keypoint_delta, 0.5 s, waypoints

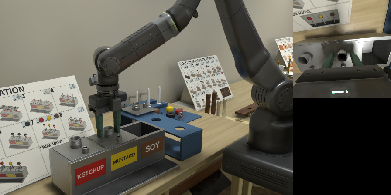R -113 370 902, 0 100 0, 73 0 69, 52. Base. Camera 503, 0 28 96, 100 -1 0

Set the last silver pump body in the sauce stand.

R507429532510500492491500508
